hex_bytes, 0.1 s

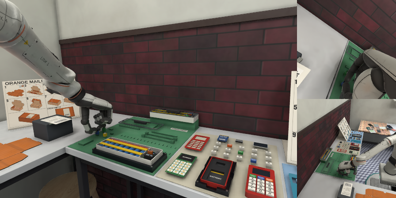R -226 291 753, 4 100 6, 59 -7 81, 0, tips 24 54 155, 26 78 157, 10 62 96, -14 57 86, -30 57 77. Base. Camera 309, -1 20 98, 100 3 0

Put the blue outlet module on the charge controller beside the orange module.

7FF8057F0800800800FFF8008008008008008008008007F28018037F1800800800800800800
